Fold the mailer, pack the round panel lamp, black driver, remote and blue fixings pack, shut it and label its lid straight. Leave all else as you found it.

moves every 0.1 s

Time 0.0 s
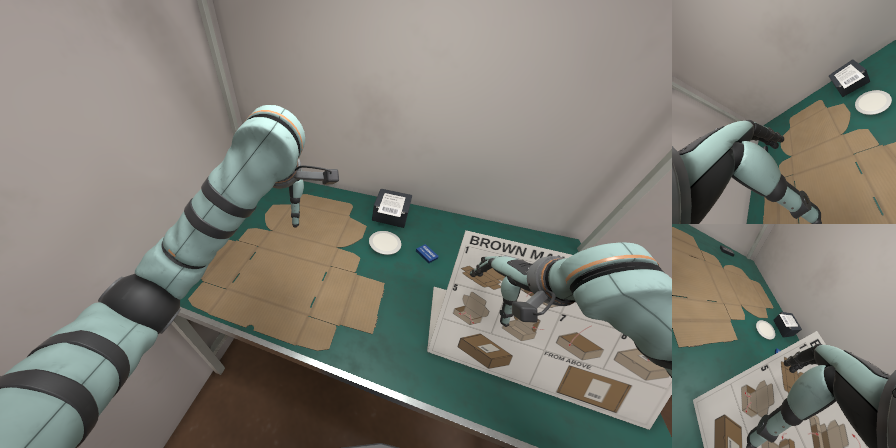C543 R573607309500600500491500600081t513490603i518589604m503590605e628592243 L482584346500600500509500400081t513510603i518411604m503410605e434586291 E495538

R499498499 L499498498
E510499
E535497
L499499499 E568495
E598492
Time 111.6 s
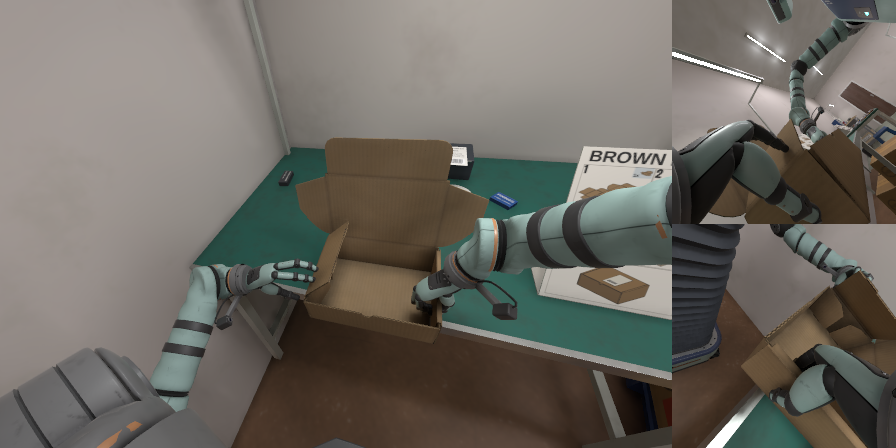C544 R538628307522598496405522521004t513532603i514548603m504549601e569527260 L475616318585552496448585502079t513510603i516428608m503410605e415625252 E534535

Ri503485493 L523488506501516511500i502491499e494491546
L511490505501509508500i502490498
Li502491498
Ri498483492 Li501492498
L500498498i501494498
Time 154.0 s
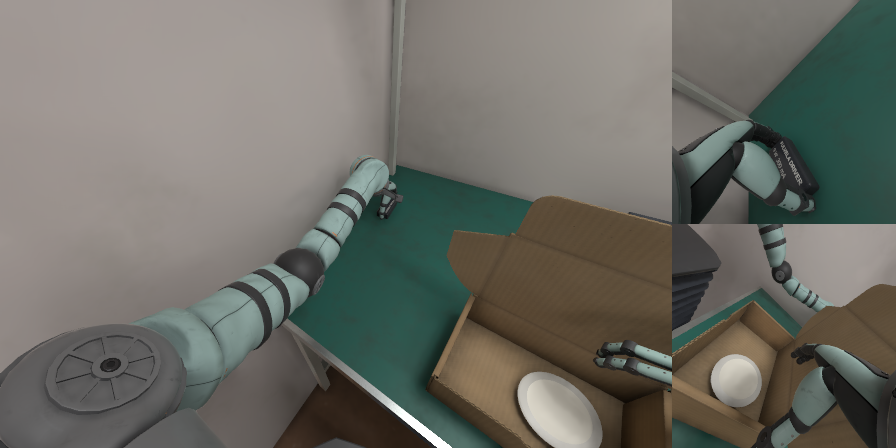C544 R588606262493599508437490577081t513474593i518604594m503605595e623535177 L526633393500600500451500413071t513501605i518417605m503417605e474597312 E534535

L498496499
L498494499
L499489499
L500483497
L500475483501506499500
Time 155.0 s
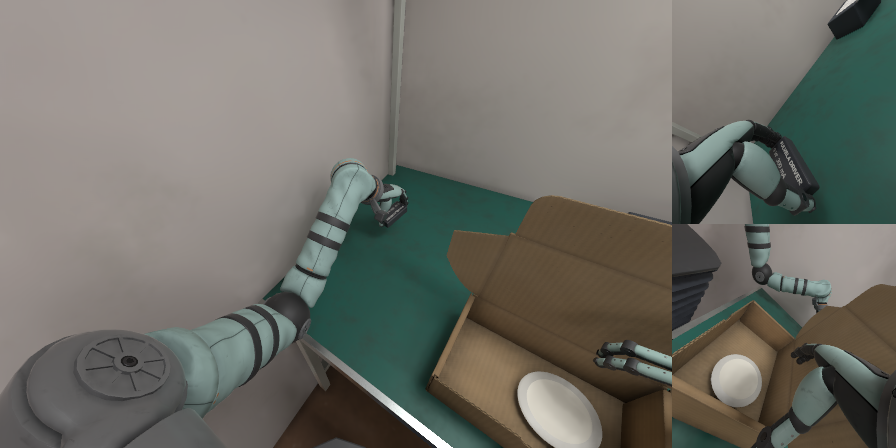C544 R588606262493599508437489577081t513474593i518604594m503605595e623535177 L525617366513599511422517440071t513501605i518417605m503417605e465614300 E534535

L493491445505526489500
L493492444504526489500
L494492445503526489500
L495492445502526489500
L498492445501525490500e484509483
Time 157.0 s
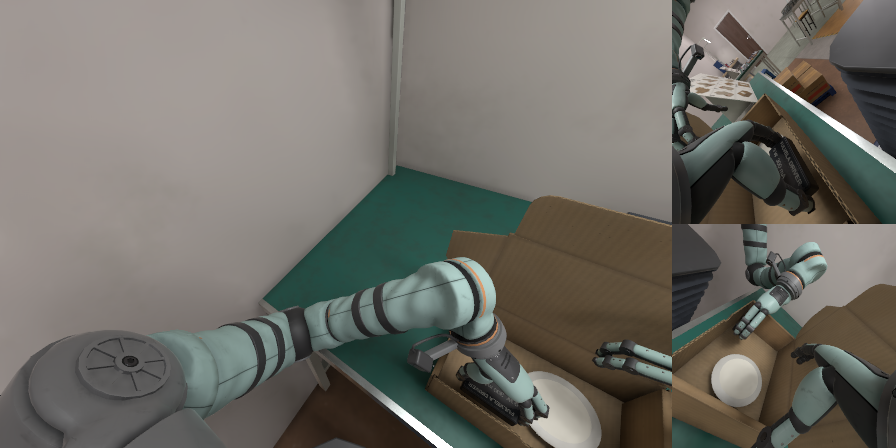C544 R588606263493599508437490577081t513474593i518604594m503605595e623535178 L546624270499600500421500562071t512501605i518418605m503417605e470617294 E534535

L499534499
L499524500
L499512499
hold
hold
hold
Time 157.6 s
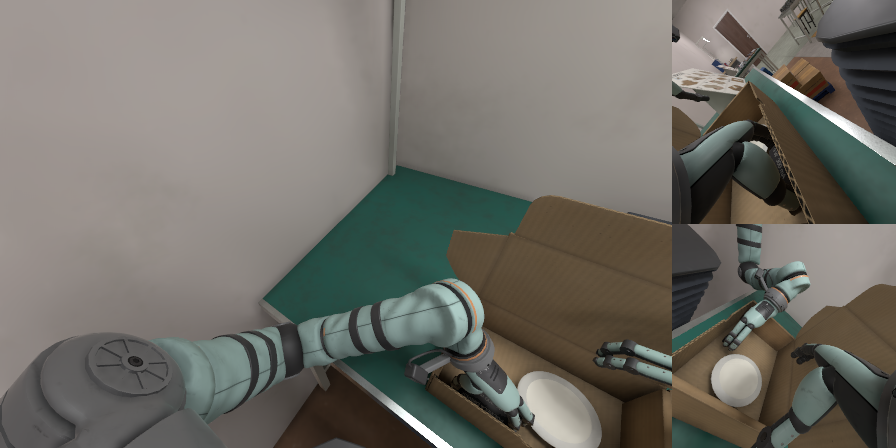C544 R588606263493599508437489577081t513474593i518604594m503605595e623535178 L546633270500600500421500562071t512501605i518418605m503417605e465622289 E534535

hold
L499498500
hold
L499498501
Lt502488501i499507502
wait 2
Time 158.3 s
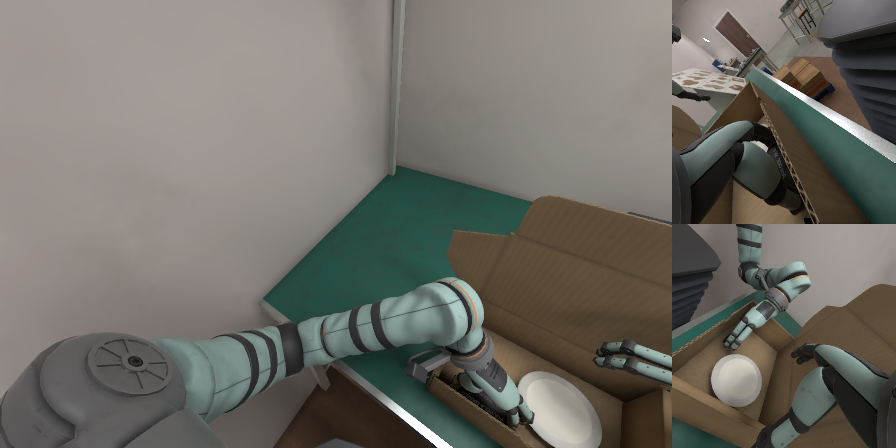C544 R588606263493599508437489577081t513474593i518604594m503605595e623535178 L546633270500600500421500562072t513501605i518417606m503417605e465621289 E534535

hold
E494500
E475500
E445501
E413501
Lt499488501 E384502
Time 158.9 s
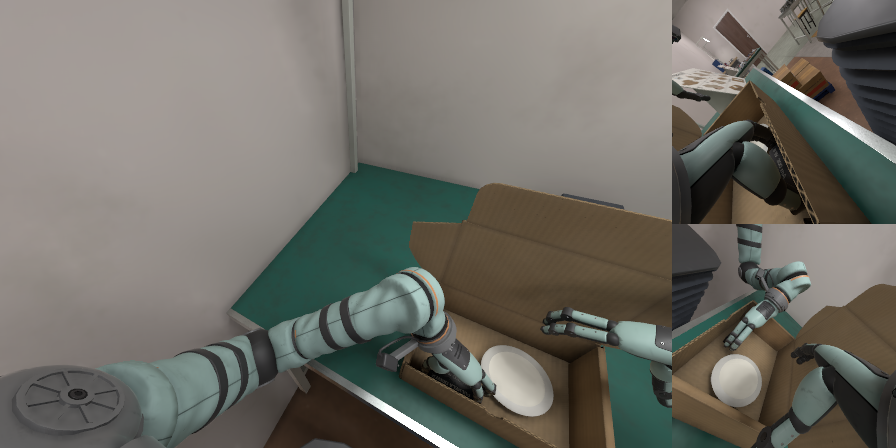C545 R579606278492599507423489563081t513474593i518604594m503605595e629534201 L537632277500600500411500546072t513501605i518417606m503417605e453621281 E522535

E362502
E349502
E346501
E353501
E370501
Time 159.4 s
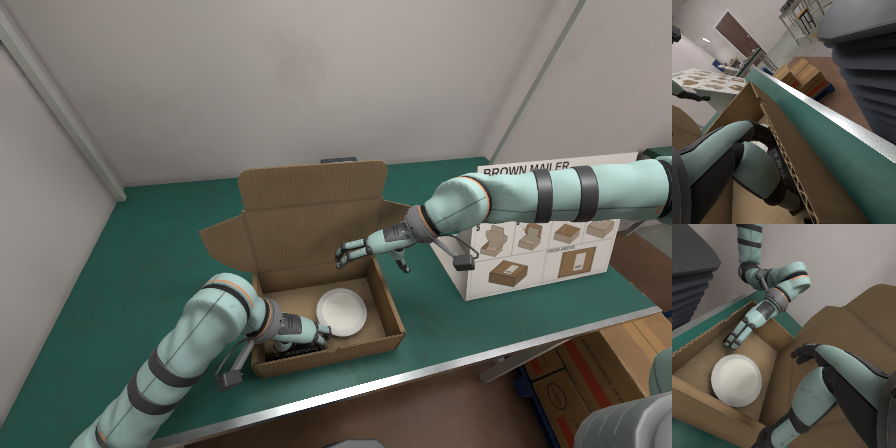C546 R518605316490599499401489492081t513474593i518604594m503605595e608534297 L488631286500600500405500470072t512501605i518417606m503417605e427620230 E477535

E395501
E427501
hold
hold
hold
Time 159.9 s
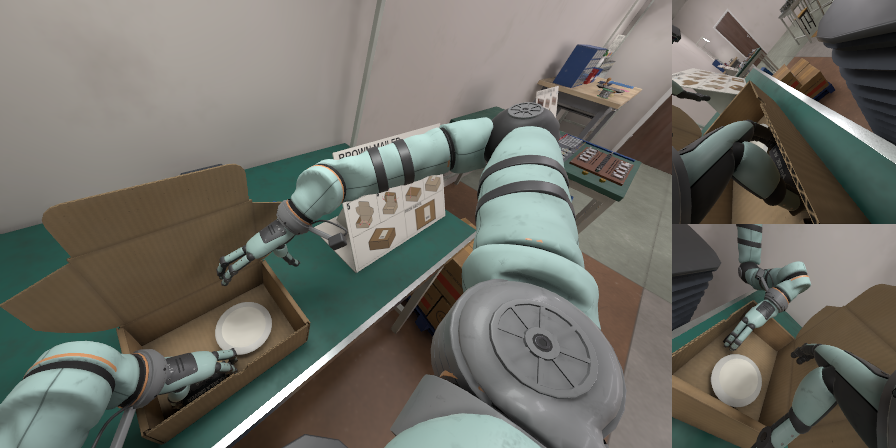C543 R482606315491599495412489454081t513474593i518604594m503605595e572535331 L465632276500600500423500436072t512501605i518417606m503417605e430621201 E455535

hold
hold
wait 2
R504476497500499501500 Lt501493501i500505501m500502501
R508454495499498501500 L500498499t500499500i500501500m500501500
R513447493499497502500 Lt500501500i500499500m500499500
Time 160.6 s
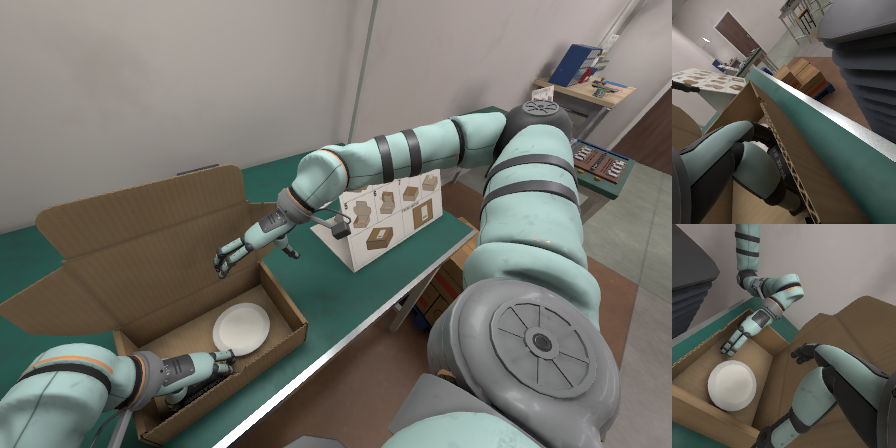C543 R483596314490599495413488453081t513474593i518604594m503605595e576532329 L465632276500600500423500436073t512502604i518417606m503417606e430621200 E454535

R516448491499495503500 Lt500501500i500498500m500498500
R522451488498494503500 L500495499t500501500i500498500m500497500
R528457486496492504500 L500489499t500502501i500498500m500497500
R536466483495490505500 L500474499t500505499i500498499m500496499
R539476482495489505500 L500459499m500497500e482481519
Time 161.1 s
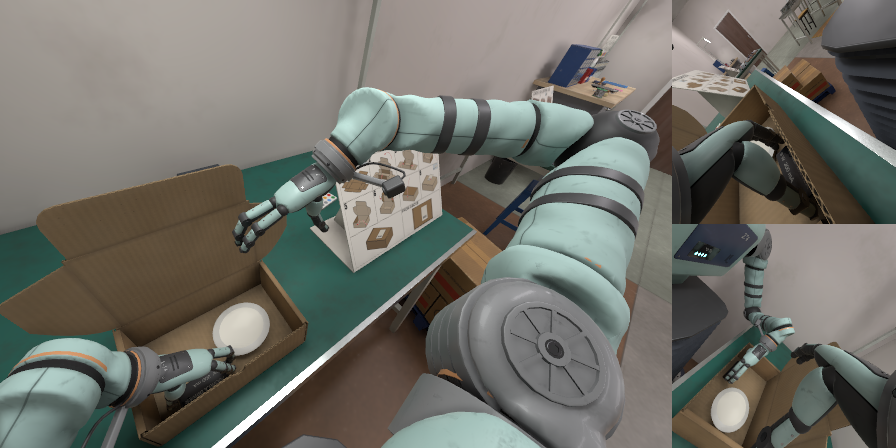C543 R496573308483598489420480443081t513474593i518604594m503605595e592530317 L465627276500600500423500436080t512507604i518414605m503413605e427618203 E454535

R525487487497493503500 L500453499t501502499e479476523
R509495494 L502454499501500499500t501501500i500497499e480475523
R500498498499499500500 L512463501503501495500e493485518
R499498499 L524473503506502491500e508499512
L535484504510502488500e514508504
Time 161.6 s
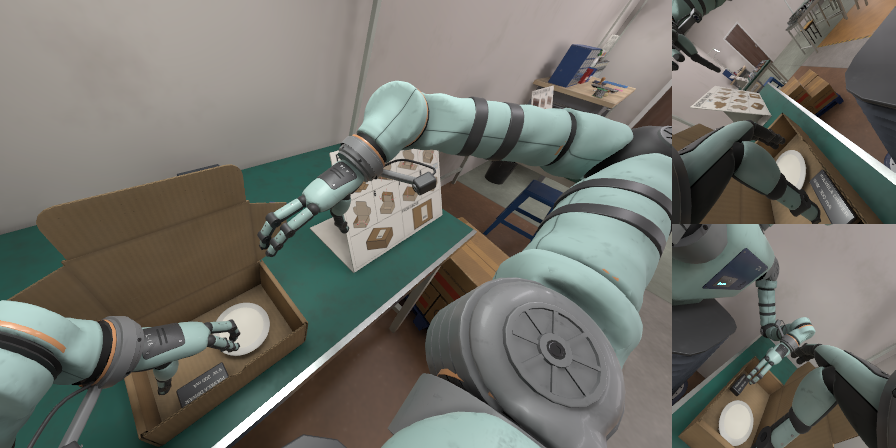C543 R503570305481597485425475439081t513474593i518604594m503605595e598531312 L471606277507600505423508437081t513509604i518414605m503411605e422610213 E454535

L542493505512502486500e513511497
L544497505512502485500e513511494
L541498505511502486500e512511494
L525499503508501491500e508507495
hold
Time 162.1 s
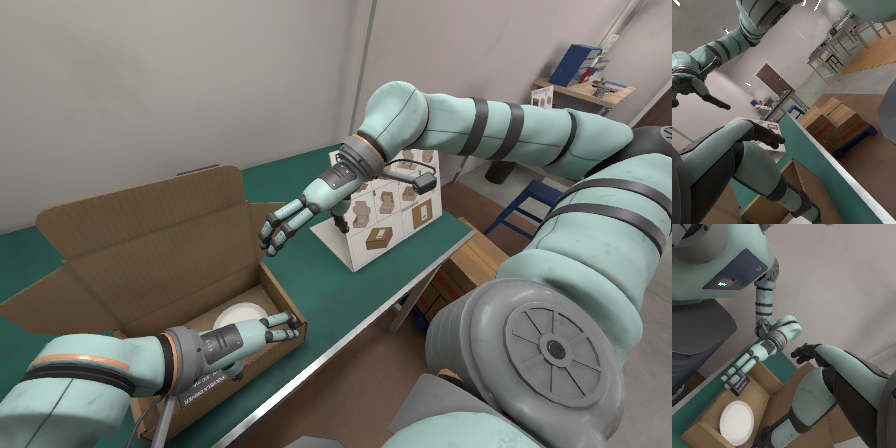C543 R503570305481597484425475439081t513474593i518604594m503605595e597531312 L492604281529593522426537443081t513509604i518414605m503411605e427614212 E454535

hold
L500499498500501499500
hold
hold
L500499499
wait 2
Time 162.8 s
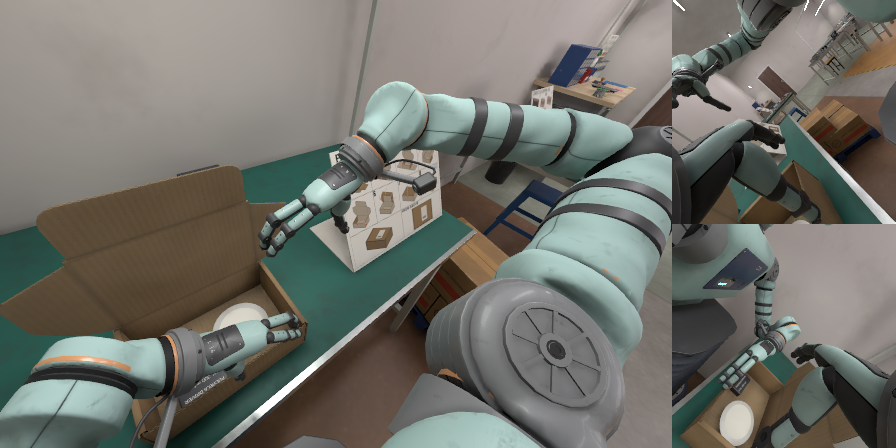C543 R503570305481597484425475439081t513474593i518604594m503605595e597531312 L492604281530593523426538444081t513509604i518414605m503411605e427615211 E454535

L501500498
hold
hold
hold
B499499502
B497494507
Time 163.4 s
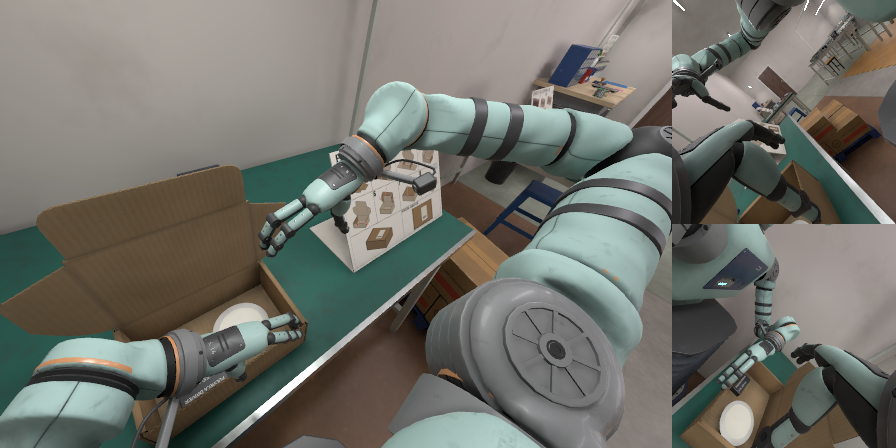C543 R503570305481597484425475439081t513474593i518604594m503605595e597531312 L492604281530593523426538444081t513509604i518414605m503411605e427615211 E454535

R501498498 B493487513
B489480521
B485474528
B482468534
B479462540
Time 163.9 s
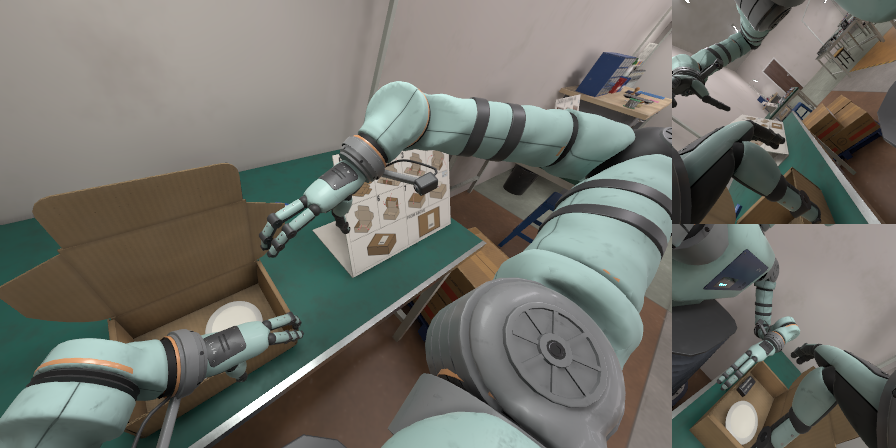C543 R503570305481597485425476439081t513474593i518604594m503605595e598531312 L492604281530593523426538444081t513509604i518414605m503411605e428615211 E454535

L500499500 B476456547
B474451552
B472447555
B470444559
B469441562
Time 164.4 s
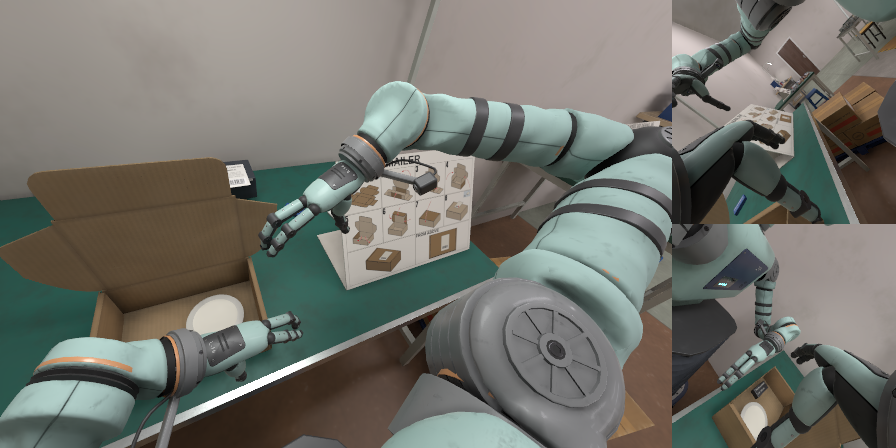C543 R503570305481597485425475439081t513474593i518604594m503605595e598531312 L492604281530593523426538444081t513509604i518414605m503411605e427615211 E454535

B468439564
B468438565
B468438566
B468438566
B468439564
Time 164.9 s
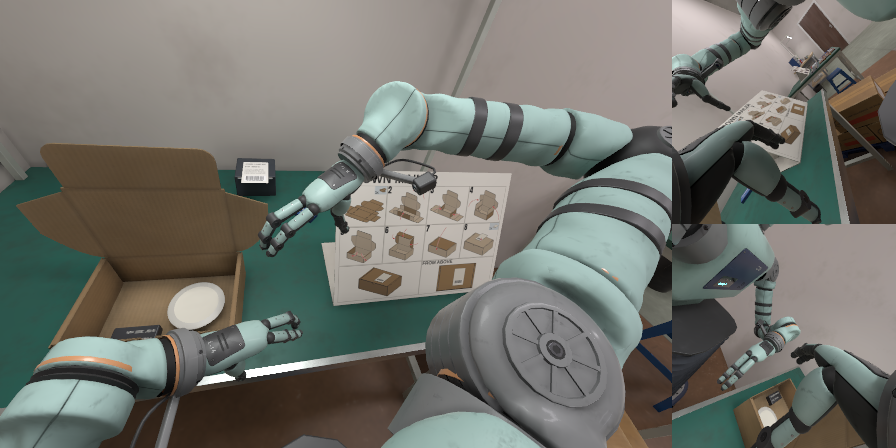C543 R502570306481597484425475439081t513474593i518604594m503605595e597531313 L492604281530593523426538444081t513509604i518414605m503411605e427615211 E454535

B469441562
B471444559
B472447555
B474451551
B477456546
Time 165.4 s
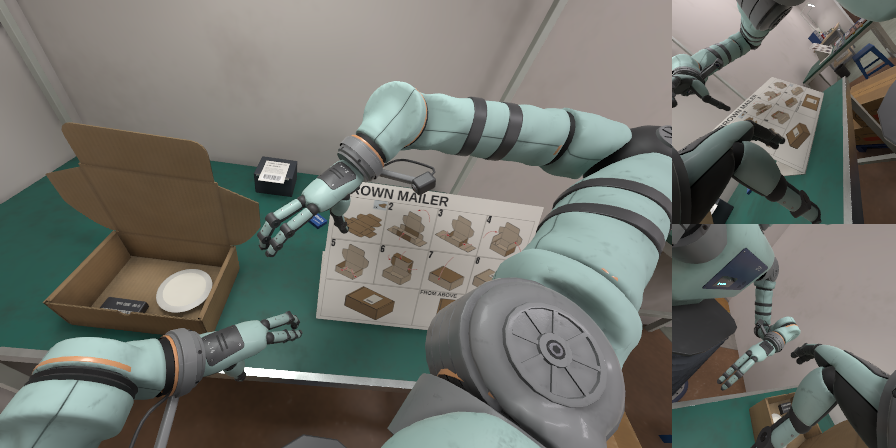C543 R502570305481597484425475439081t513474593i518604594m503605595e596531312 L492604281530593523426538444081t513509604i518414605m503411605e426615211 E454535

B479462541
B482468535
B485474528
B489480521
B493487514
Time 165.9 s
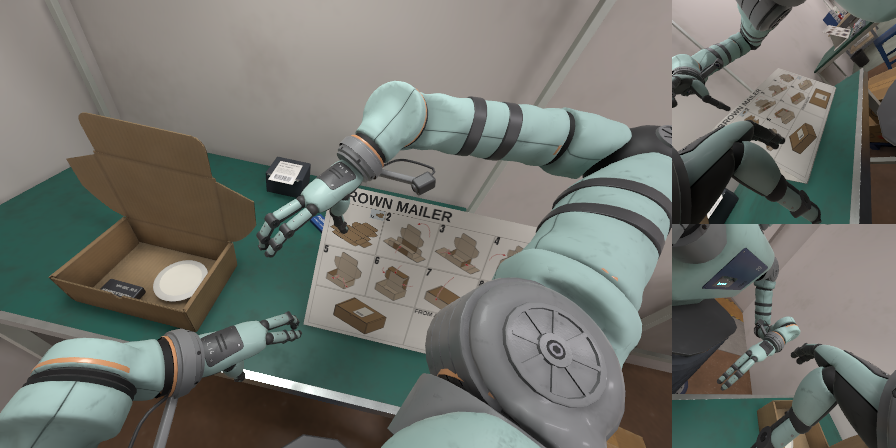C543 R502570305481597484425475439081t513474593i518604594m503605595e596531312 L491604281530593523426538444081t513509604i518414605m503411605e426615211 E454535

B496494507
hold
hold
hold
hold
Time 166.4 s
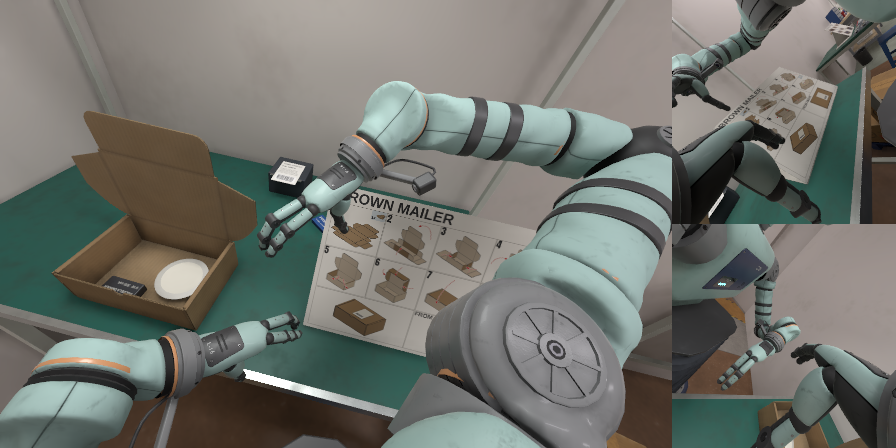C543 R503570305481597485425476439081t513474593i518604594m503605595e598531312 L492604281530593523426538444081t513509604i518414605m503411605e428615211 E454535

R510479506499502501500t500499500i500501500m500500501
R518460514498503502500t500504504i500497503m500496504
R527462521498505503500t500507505i500496503
R534473528497507504500t500504502i500494504m500495504
R538484533497508504500t500502501i500494504m500495503e515507480
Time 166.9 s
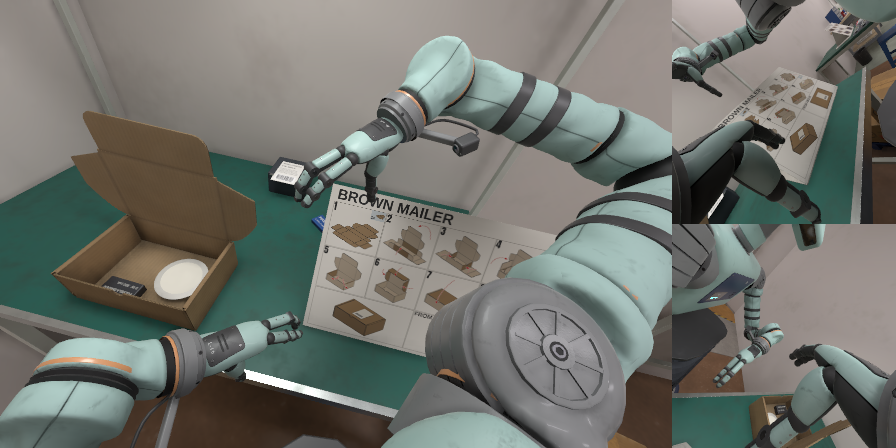C543 R513555315475595483422470446081t513479597i518601597m503601599e604532304 L492604281530593523426538444081t513509604i518414605m503411605e427615211 E454535

R539492536498508503500e512507484
R538499538499509501500t500501501e509504487
R537504538500510500500t500502501e505501491
R535511538501511498500t500502501e503500494
R531517538501511496500t500503501i500497501m500498501e500498500
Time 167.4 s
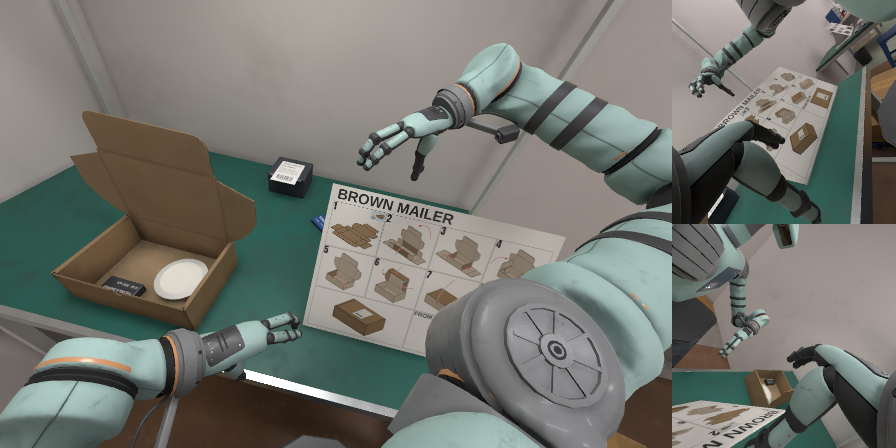C543 R533556336469594486414466461081t513481599i518596600m503597601e609534297 L492604281530593523426538444081t513509604i518414605m503411605e427615211 E454535

R527523538502511495500t500499500i500501500m501500500e497497504
R523529537503512492500t500500501i500501499e495497507
R517536533504511490500t500499500m500501500
R512540530504510489500t500501500
R508544526503510489500
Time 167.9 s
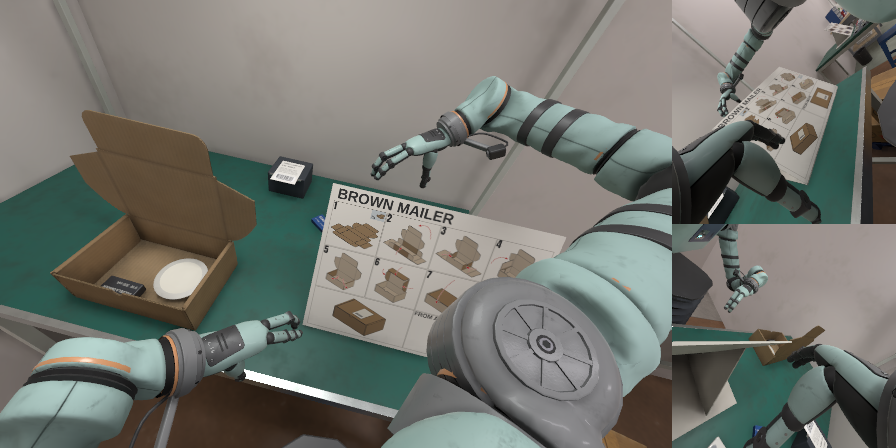C543 R545574356480598495405480478081t513482599i518596600m503598601e606532300 L492604281530593523426538444081t513509604i518414605m503411605e427615211 E454535

R505547521503509489500
R503549517503507490500
R501551514502506492500
R501552510502505493500
R501553507502503495500
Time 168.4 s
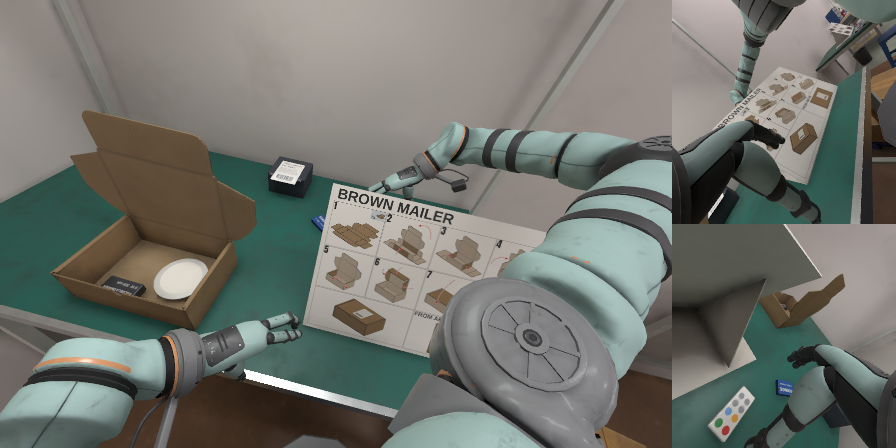C543 R547602366496600499401496490081t513482599i518597600m503598601e600532310 L492604281530593523426538444081t513509604i518414605m503411605e427615211 E454535

R500553505501502496500
R500549503501502497500
R501530500
R501510498
hold
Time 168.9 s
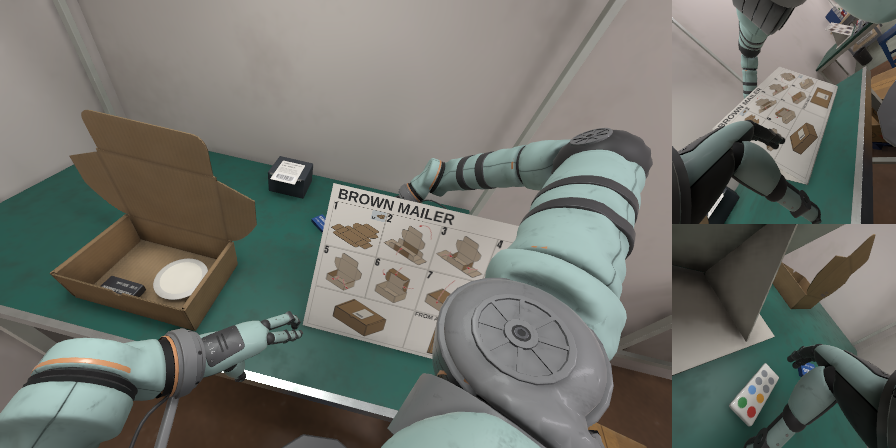C543 R547622367500600499400499493081t513482599i518597600m503598601e593535318 L492604281530593523426538444081t513509604i518414605m503411605e427615211 E454535

R500498498
hold
hold
R499498499
R499498499
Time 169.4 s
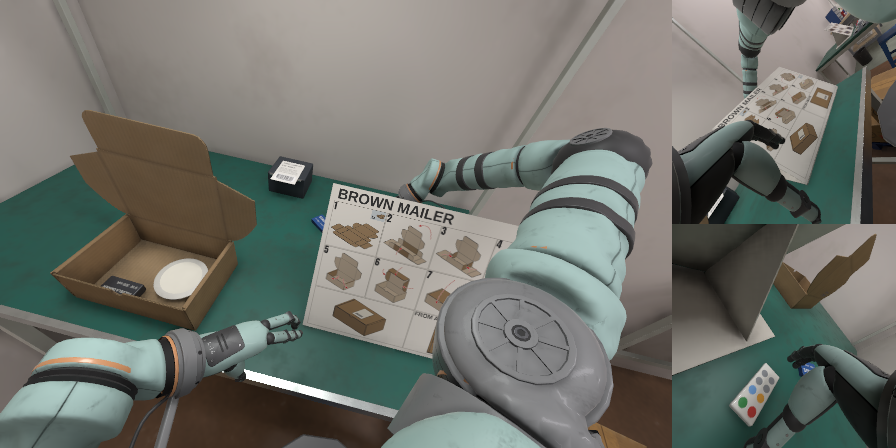C543 R547622367500600500400500493081t513482599i518597600m503598601e593535318 L492604281530593523426538444081t513509604i518414605m503411605e427615211 E454535

R499498499
hold
hold
R495512495500502500500
R490526493500503500500
R493527494
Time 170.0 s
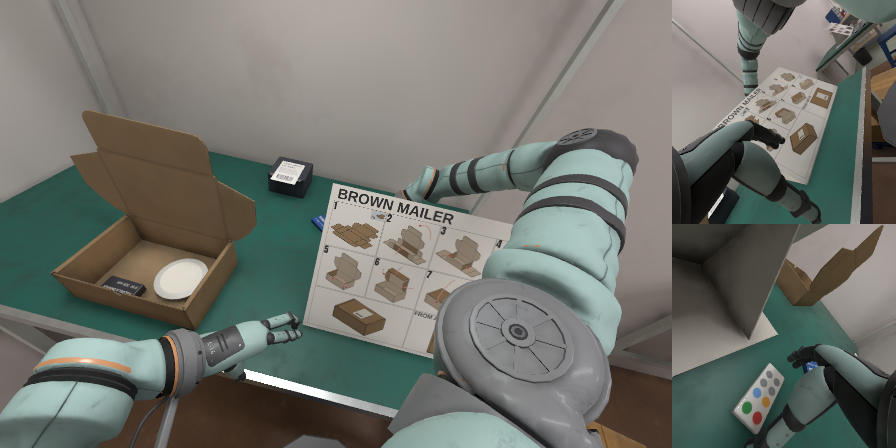C543 R545628366500600499400500495081t513482599i518597600m503598601e590536321 L492604281530593523426538444081t513509604i518414605m503411605e427615211 E454535

R498522497501501500500
R500512498
hold
hold
hold
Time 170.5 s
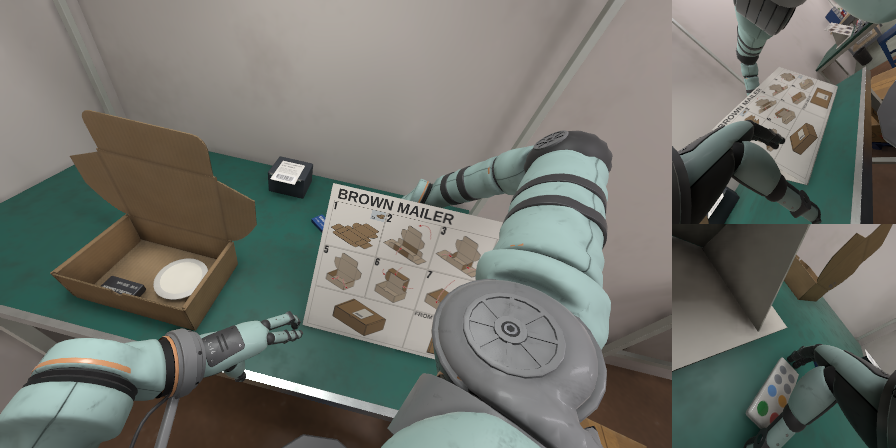C543 R544635366500600500400500496081t513482599i518597600m503598601e588538323 L492604281530593523426538444081t513509604i518414605m503411605e427615211 E454535

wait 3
R500497499
Rm500499500
hold
hold
Rt500504502i500497502m500495503
hold
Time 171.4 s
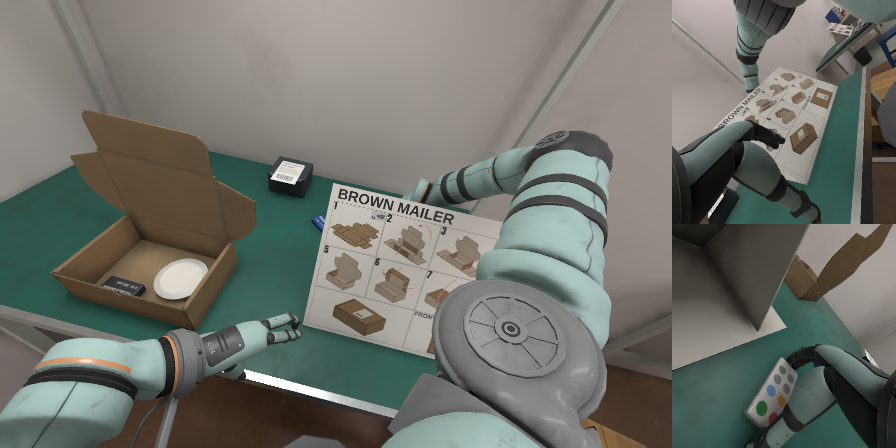C543 R544635366500600500400500496081t513484600i518595600m503595603e588538323 L492604281530593523426538444081t513509604i518414605m503411605e427615211 E454535

Ri500497502m500495503
Rt500502501i500496502m500494502
Ri500496503m500493502
Rt500501501i500496502
Rt500503502i500496502m500493501
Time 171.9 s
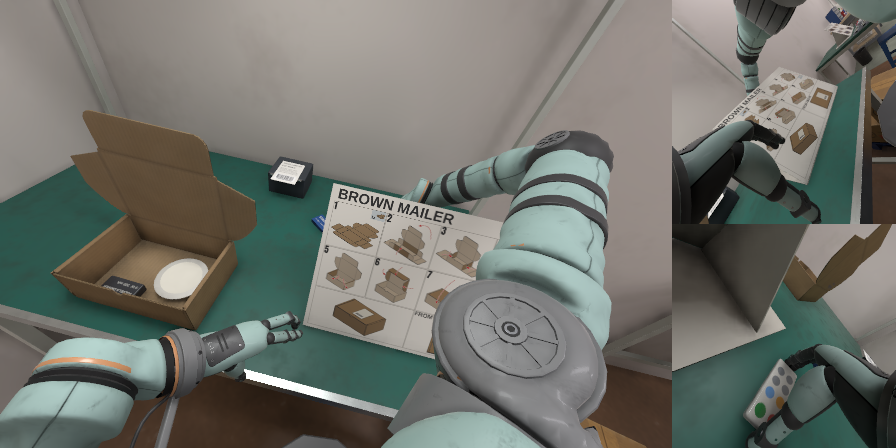C543 R544634366499600500400499496081t513487602i518590604m503593604e588538323 L492604281530593523426538444081t513509604i518414605m503411605e427615211 E454535

Ri500496502
Rt500505502
Rt500501500i500501499m500496501
hold
Rt500504501i500497501m500501500
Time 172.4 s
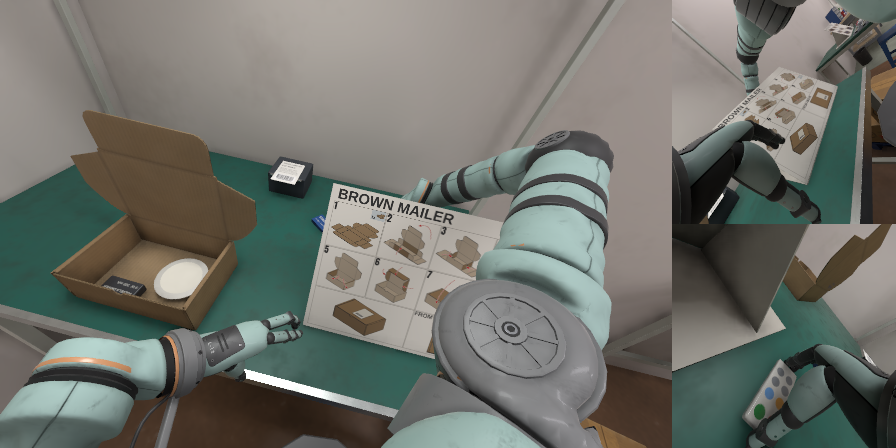C543 R544634366499600500400499496081t513488603i518589604m503590604e588538323 L492604281530593523426538444081t513509604i518414605m503411605e427615211 E454535

Rt500509503i500494502m500499500
Rt500512503i500491502m500498500
Rm500497501
R501499499
hold
Rt501511503m500499500
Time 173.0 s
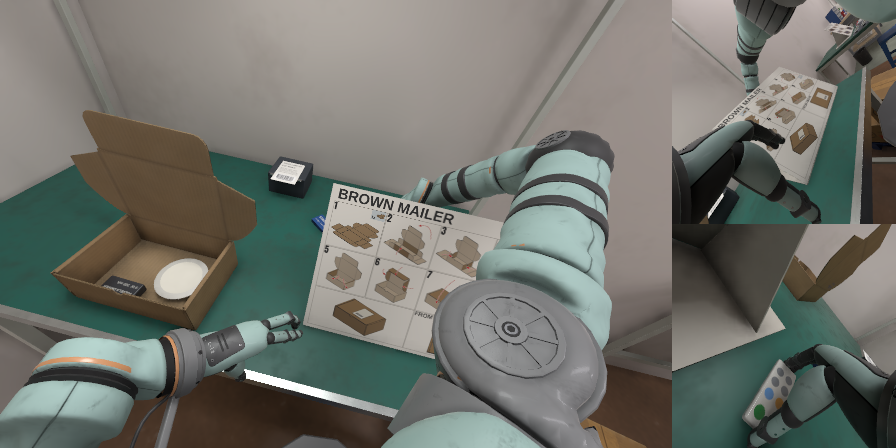C543 R544634366499600500400499496081t512490603i518588605m503589605e588538323 L492604281530593523426538444081t513509604i518414605m503411605e427615211 E454535

hold
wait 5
R500499499
hold
hold
R501497498
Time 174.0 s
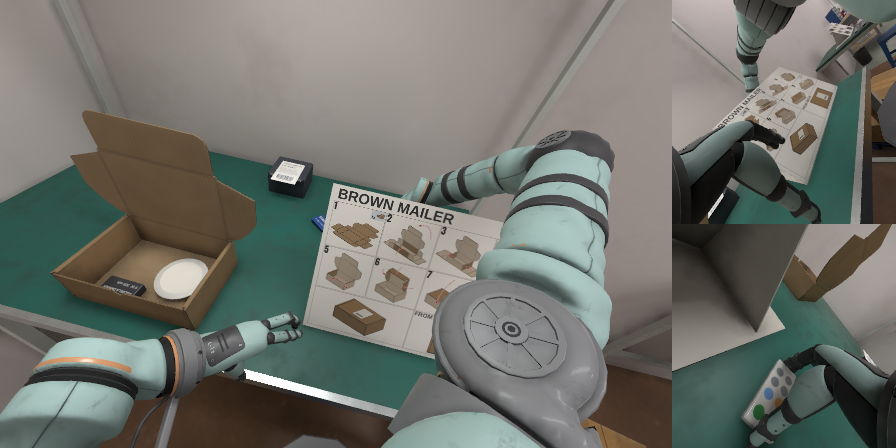C543 R544634366499600500400499496081t513490603i518588605m503588605e588538323 L492604281530593523426538444081t513509604i518414605m503411605e427615211 E454535

R501493498
R500488499
R500484499
R500488498
hold
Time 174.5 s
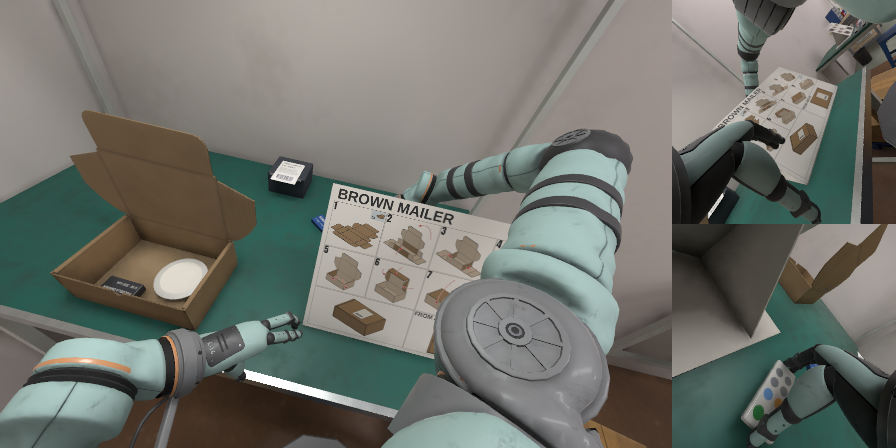C543 R544629366500600500400500496081t513490603i518587605m503588605e590536321 L492604281530593523426538444081t513509604i518414605m503411605e427615211 E454535

hold
hold
R500498499
hold
R500496499
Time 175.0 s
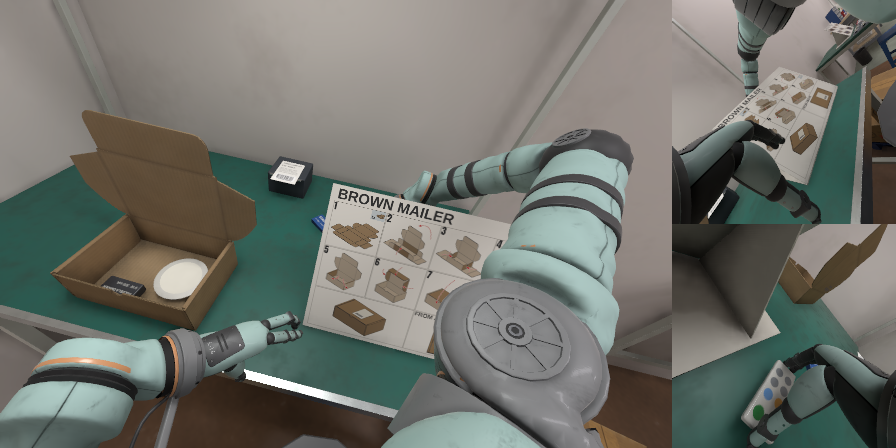C543 R544629366500600500400500496081t513490603i518587605m503588605e590536320 L492604281530593523426538444081t513509604i518414605m503411605e427615211 E454535

R500493499
R499488498
R499482498
R497467499500500501500
R494453500500500502500
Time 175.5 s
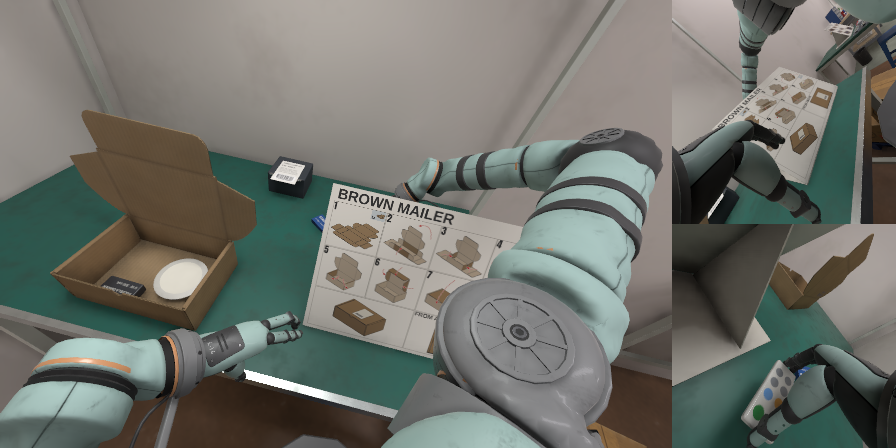C543 R543618366499600500400499496081t513490603i518587605m503588605e594534316 L492604281530593523426538444081t513509604i518414605m503411605e427615211 E454535

R491447500499500502500
R490447501499500503500
R486448502500499504500t502512503i499494502
R483449502500499505500
R479451503499500506500
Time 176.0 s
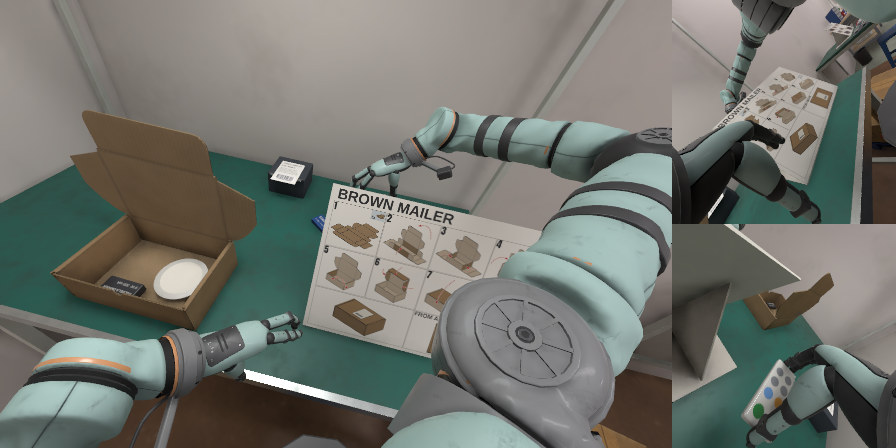C543 R536590368492600500400492496081t514490604i518588605m503588605e599531310 L492604281530593523426538444081t513509604i518414605m503411605e427615211 E454535

R474453504499499507500
R469457505500499508500
R464463506500500510500t500510502i499492502
R459472507499499512500
R458481507499499512500
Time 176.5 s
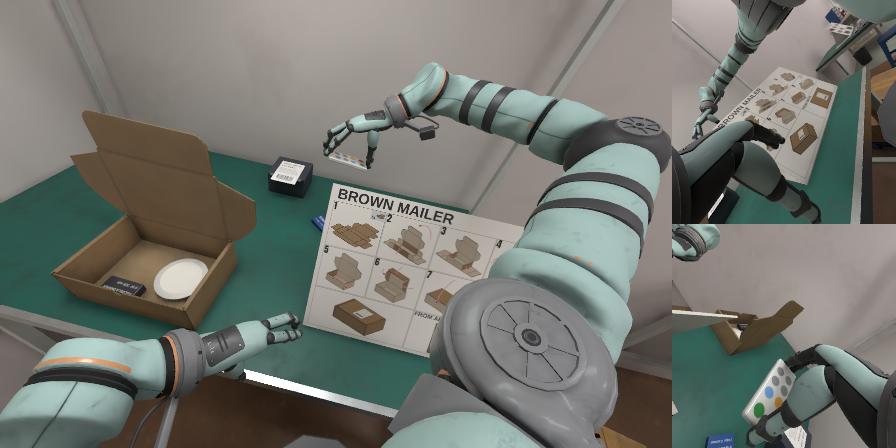C543 R516571371475597498403475494081t514491604i517588604m503589605e593531316 L492604281530593523426538444081t513509604i518414605m503411605e427615211 E454535

R473490504500500508500
R491495501t499510502
R499498498
hold
hold
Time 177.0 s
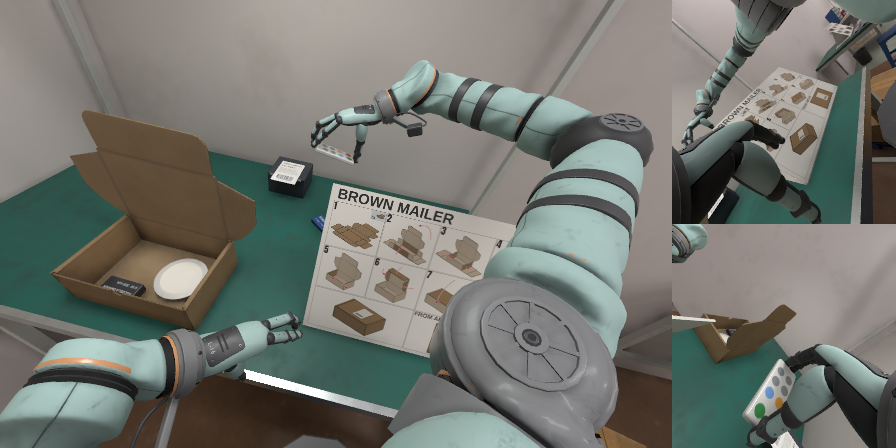C543 R511570372470595498405470494081t513491603i517588604m503589604e590531319 L492604281530593523426538444081t513509604i518414605m503411605e427615211 E454535

B502505497
B507513491
B512523484
B517532479
Rt499509502i501491502 B521539473
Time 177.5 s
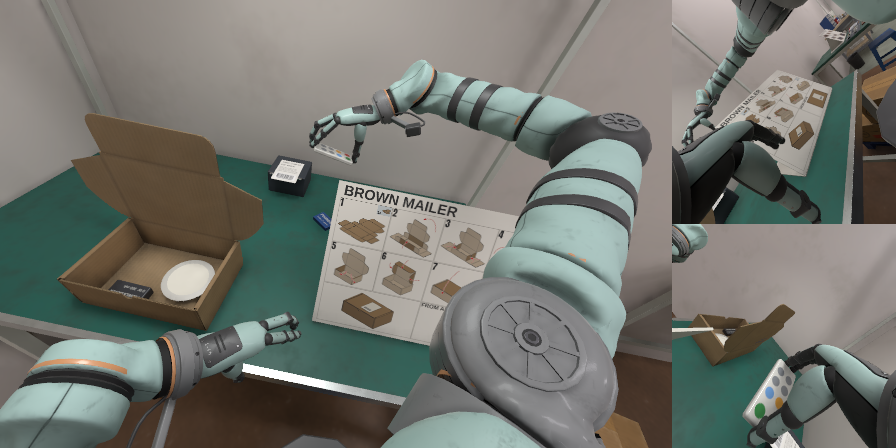C543 R510570372470595498405470494081t513491603i517588604m503589604e590531320 L491604280530593523426538444081t513509604i518414605m503411605e428615210 E454535

B525546468
B528551465
B530555462
R500498499 B531558461
B532559460
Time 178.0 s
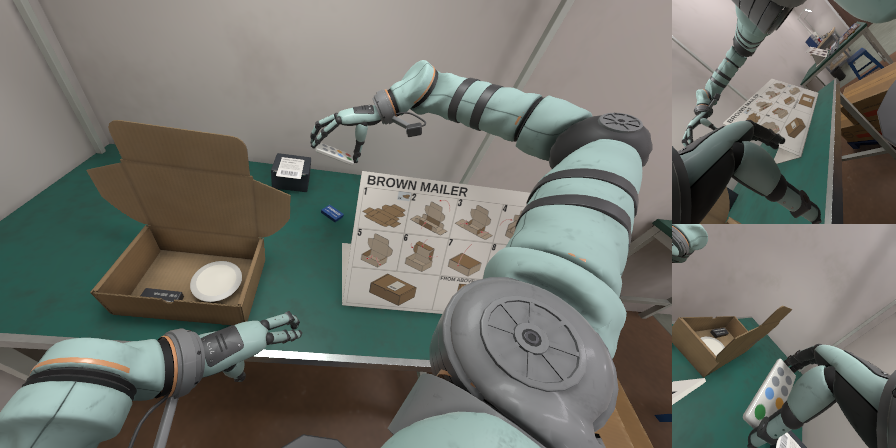C543 R511570372470595498405470494081t512490603i519587605m503589605e591531321 L492604281530593523426538444081t513509604i518414605m503411605e430615211 E454535

B532557461
B530555463
Rt501510503i499493503 B527551465
B524545468
B521538474
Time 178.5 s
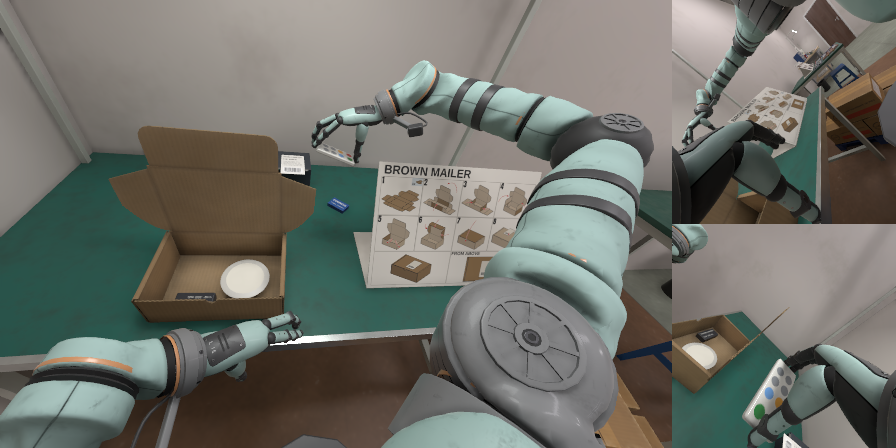C543 R512569373470595498405470494081t512490604i518588605m503589605e592531321 L493604281530593523426538444081t513509604i518414605m503411605e430615211 E454535

Rt501514503i499487502m500494501 B517531479
B512522485
B506513491
hold
hold
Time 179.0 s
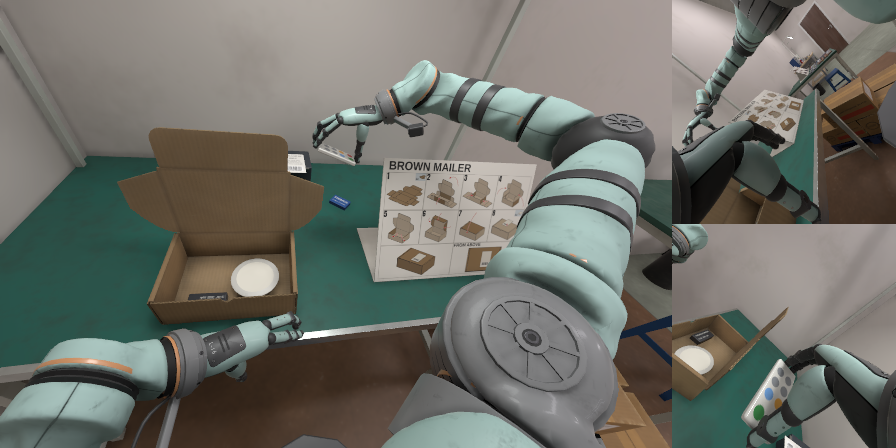C543 R512569372470595498405470494081t513490603i518586605m503587605e591531319 L493604281530593523426538444081t513509604i518414605m503411605e428615211 E454535

hold
hold
hold
hold
hold
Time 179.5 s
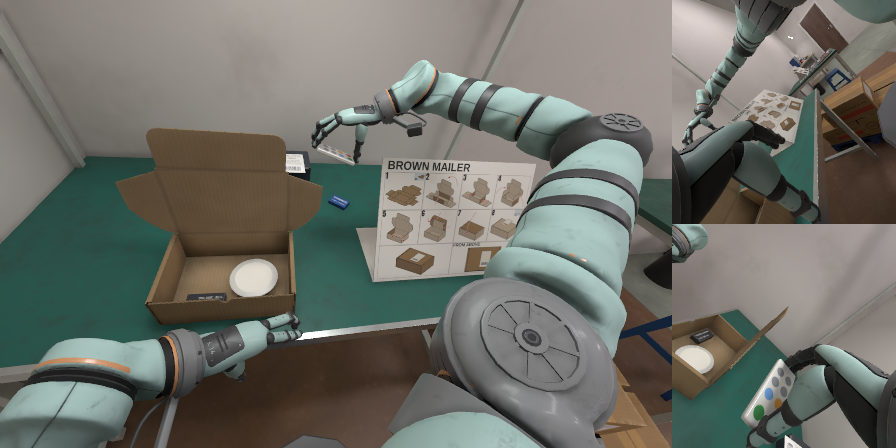C543 R511570372470595498405470494081t513490603i518586605m503587605e590531319 L492604281530593523426538444081t513509604i518414605m503411605e427615211 E454535

hold
hold
hold
R504502477500500505500
R508506455500500509500
